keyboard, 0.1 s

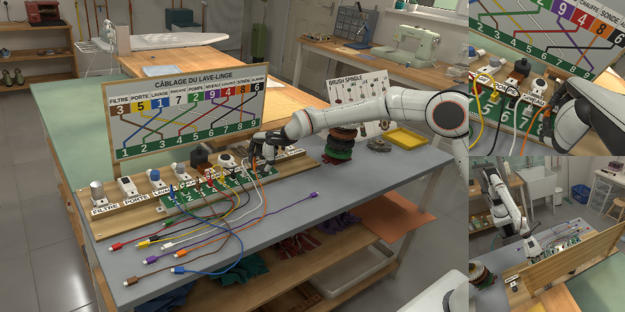R 119 682 1060, -21 98 -6, -45 -4 89, 2, tips 22 49 154, 26 80 157, 9 64 88, -14 61 79, -31 59 72. Base. Camera 727, 3 51 86, 100 -6 0

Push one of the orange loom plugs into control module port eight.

> f2 x2 thumb 1 3 -2 index 1 -2 -2
